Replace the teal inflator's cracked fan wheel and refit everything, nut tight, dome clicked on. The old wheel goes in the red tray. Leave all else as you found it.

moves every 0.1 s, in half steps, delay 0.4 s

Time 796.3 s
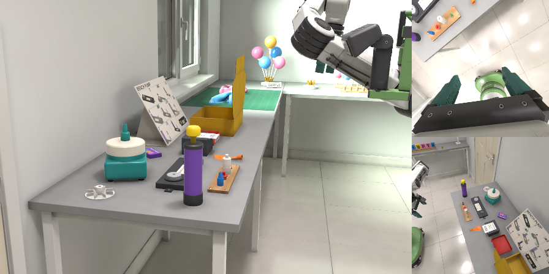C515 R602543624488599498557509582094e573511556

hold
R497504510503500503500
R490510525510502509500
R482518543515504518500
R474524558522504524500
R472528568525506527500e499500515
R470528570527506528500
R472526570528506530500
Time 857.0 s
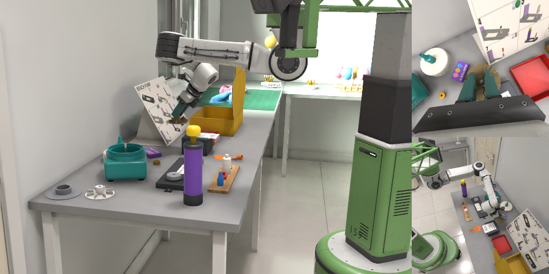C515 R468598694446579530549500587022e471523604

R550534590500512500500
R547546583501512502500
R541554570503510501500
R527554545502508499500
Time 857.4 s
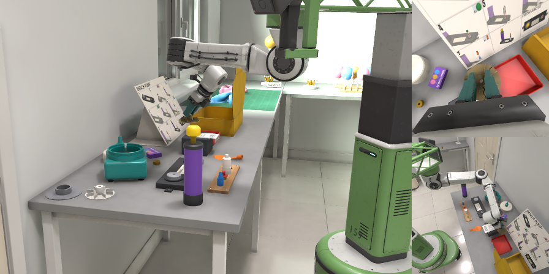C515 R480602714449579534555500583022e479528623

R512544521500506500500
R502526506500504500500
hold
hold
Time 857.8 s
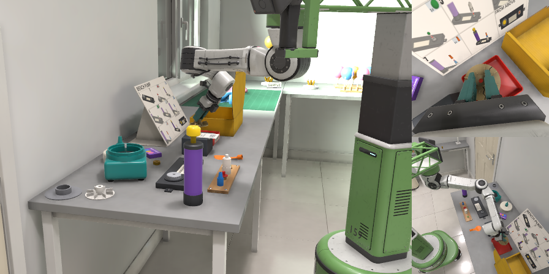C515 R490611732451579538561500579022e489536638

hold
R510516498
R520534497
R516546498e516520513
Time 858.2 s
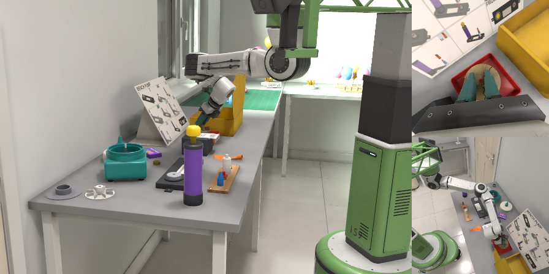C515 R491617735453579539564500577022e491541640

R504546501
R500536500
R502524499
R500510500
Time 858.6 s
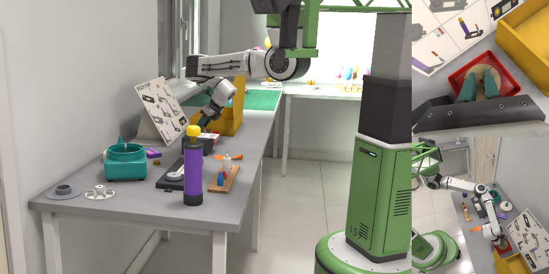C515 R494621735453579539564500577022e492543641

hold
hold
hold
R502500499500500500518
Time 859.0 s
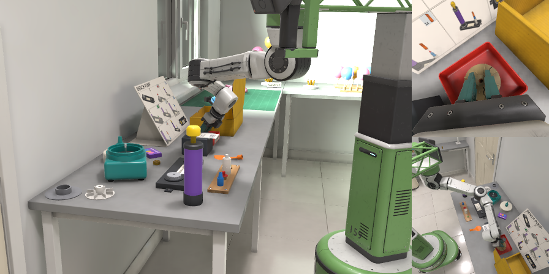C515 R494629735453579539564500577022e495547642

hold
hold
hold
hold
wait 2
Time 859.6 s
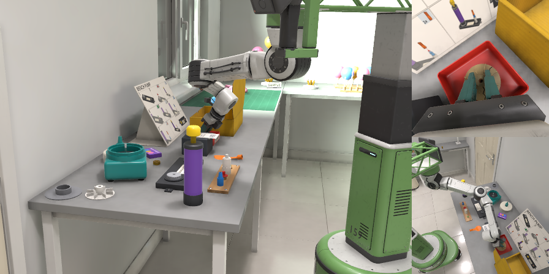C515 R494630735453579539564500577022e495547642

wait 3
R500474500
R499448498500498500506
R491424488500494500500
R486414473499490498500
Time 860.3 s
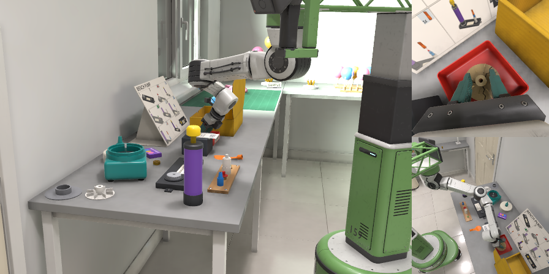C515 R494630735453579539564500577040e495547642

R474412452499488498500e460440461
R467422433499488498500e456438450
R460436419500488500500
R456450410497486499500
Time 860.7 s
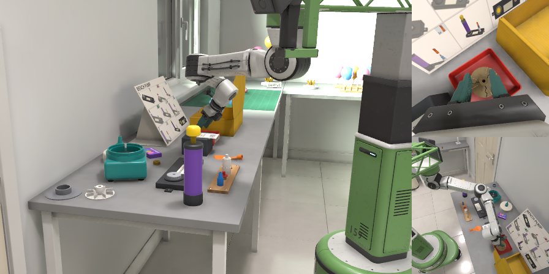C515 R493618733452579538562500579040e492542640

R452458405497486499500
R452470403499488498500
R449476401499488498500
R448480400497488499500e468472414
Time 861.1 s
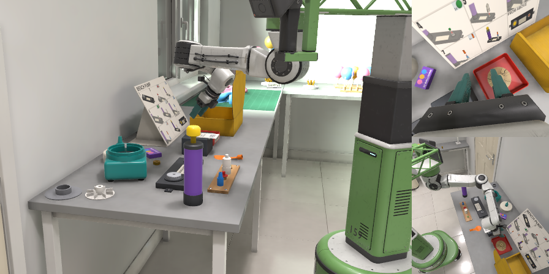C515 R487603721450579534555499583046e483530630

R450482399498488501500e473468410
R451486401500490500500e478472406
R451494401499490498500
R450492399499488498500
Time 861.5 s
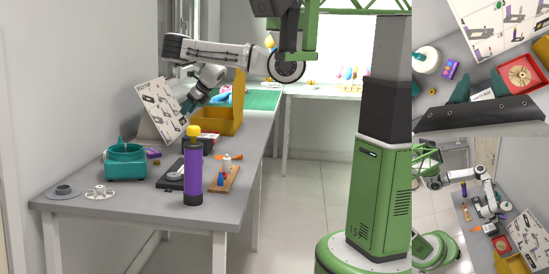C515 R475595697447580528547499589046e474523611

R450494399499490498500
R450494399499490498500
R450496399498490501500
R451498401498490501500e513482406
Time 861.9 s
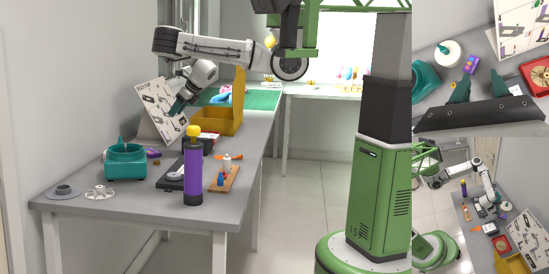C515 R466593678446580525540499591046e469518591

R451500401499490498500e519480406
R451502401499490498500
R450502399500490500500
R450504399500490500500
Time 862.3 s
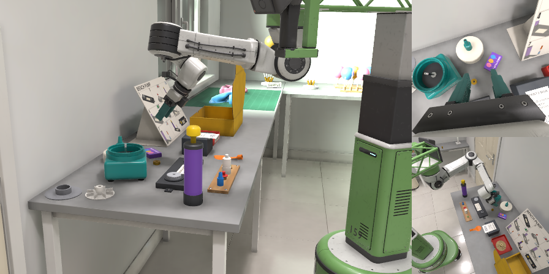C515 R454592654444581520533499595046e469515569

R450506399499490498500
R451510401499490498500
R451512401497490499500
R453514400498490501500e536496440
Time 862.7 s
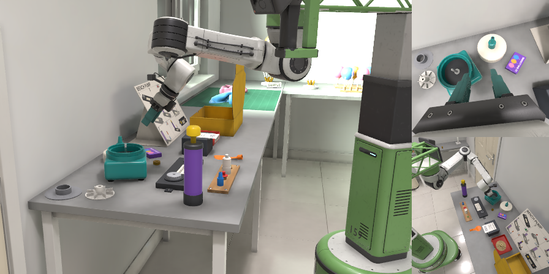C515 R445592635444581516526499596046e474512549

R451516401500488500500
R451520401500488500500
R454528402499488498500
R454534404499488498500
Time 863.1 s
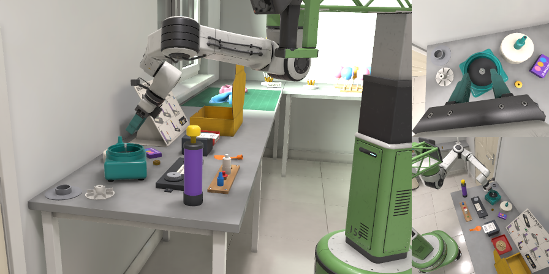C515 R433595610444582511518500598046e481512532

R456542408500488500500
R460552413500488500500
R465566428499488498500
R473576444499488498500e499546496
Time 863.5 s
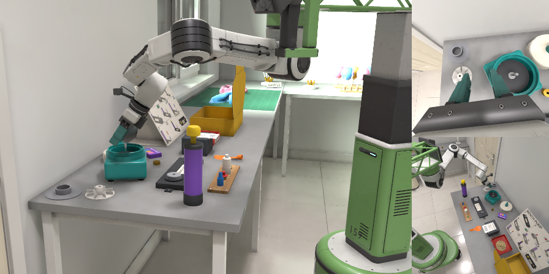C515 R422600589444582506509500600046e489513521

R486568467500490500500
R495550485
R499528496
R499510498498498501500
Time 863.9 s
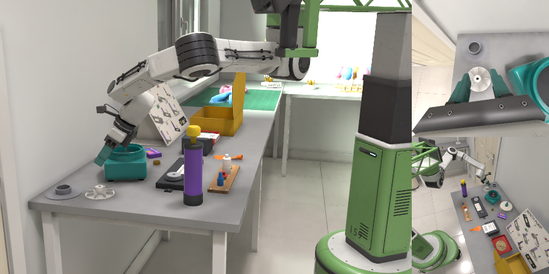C515 R414613572444583500500500600046e492521515

hold
hold
hold
hold
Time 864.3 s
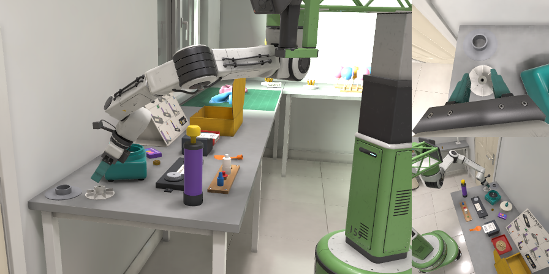C515 R413622568444583499497500600046e491529516

hold
R500496500
hold
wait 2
R501522502
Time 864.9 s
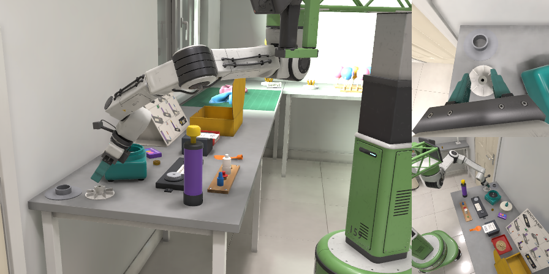C515 R413622568444583498496500600046e491529516

R501542502
R501544502
R500530500
R500516500
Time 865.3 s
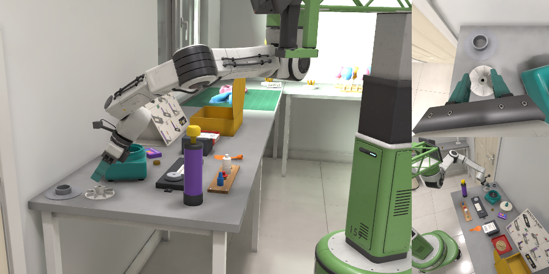C515 R412622568444583498496500600046e491529516

hold
hold
R501498502502500499460
R501498502502500499460
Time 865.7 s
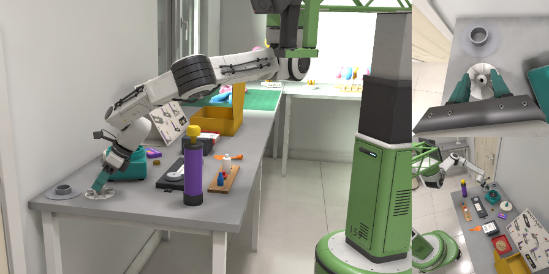C515 R412630568444583498496500600046e490535517

R500500500500500500460
hold
hold
R502498499500500500462
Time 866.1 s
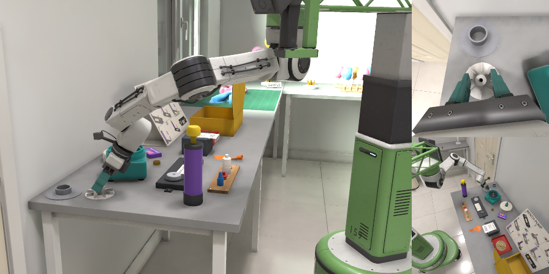C515 R413631568444583498496500600046e490536517

hold
hold
hold
hold
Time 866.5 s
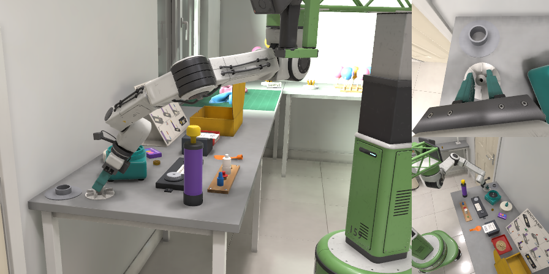C515 R413631568444583498496500600029e490536517

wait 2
R500474500500502500500
R499446504500504500500
R502418512500508500500
R506404521500512500500
R512400538500514500500e505424502
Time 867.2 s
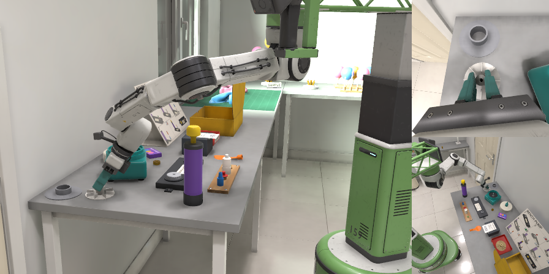C515 R413630568444583498497500600022e490536517

R518408560500514500500e498428513
R522424579500516500500
R525442591500516500500
R529462602500514500500
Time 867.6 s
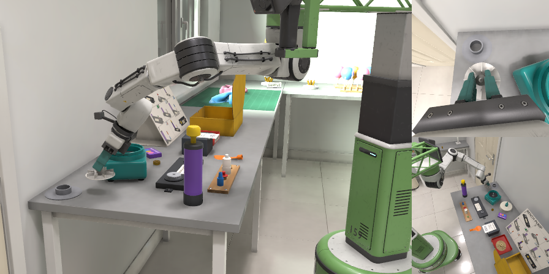C515 R414612572444583502503500600022e492524515

R531478608500514500500
R531492608500514500500e460494559
R528504600500512500500e460504559
R522516573500510500500
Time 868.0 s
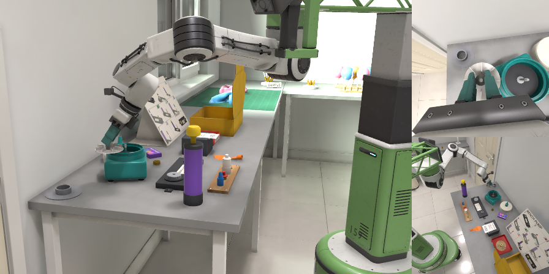C515 R418597589445583508515500599022e490512520

R514524544
R507518519500504500500
hold
hold
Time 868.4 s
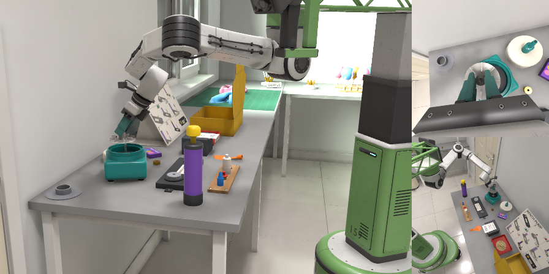C515 R425596611446583513524500597022e482511532

hold
hold
R500510500
R500520500
R501524502
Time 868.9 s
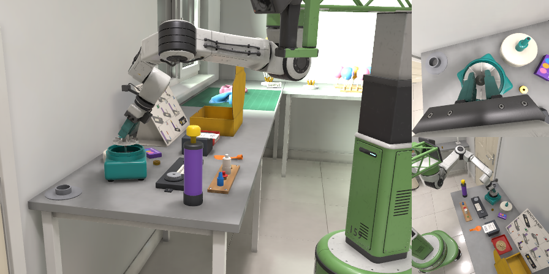C515 R426600615446583515527500596022e479514535

R501522502
R500522500
R500522500
R500524500
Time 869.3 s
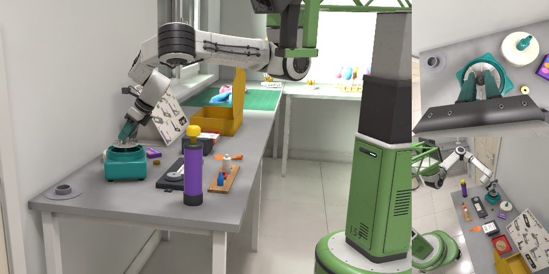C515 R426602615446583515526500596022e479516535

R500522500
R502518499
R502512499
R500506500
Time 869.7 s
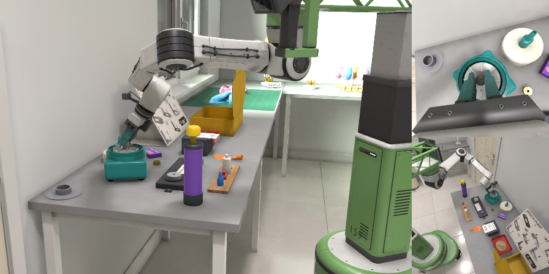C515 R426607615446583515526500596022e478520536

hold
hold
R500498500500500500518
hold
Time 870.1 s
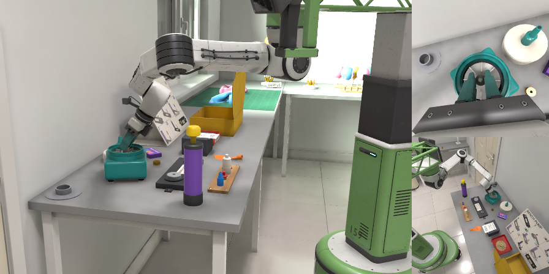C515 R426611615446583515526500596022e477523536

hold
hold
hold
hold
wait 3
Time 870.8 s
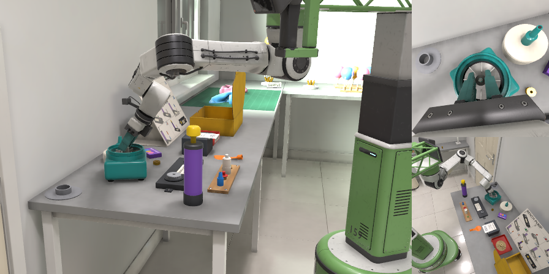C515 R426611615446583515526500596023e477523536

hold
R502478499
R503454501501498497508
R510438509501490491500e502452510
R519440523501482485500
R537458548501478478500
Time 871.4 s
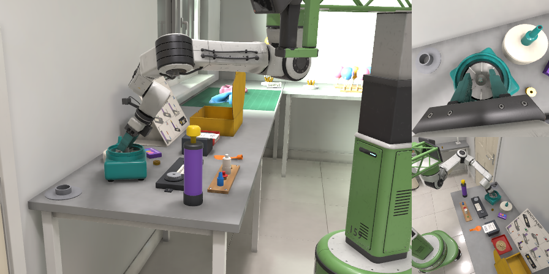C515 R426611615446583515526500596040e477523536

R553484568501474474500
R560506578501472474500e469512577
R559522574501472474500e471520579
R554538566501472474500
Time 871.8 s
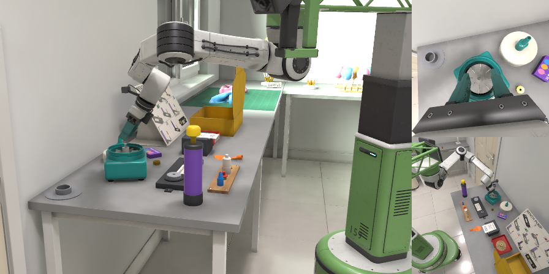C515 R428600617450586512520498598048e478514538

R548548555503472473500
R540562545503472473500
R533572537501474474500
R525582527501474474500e494566536
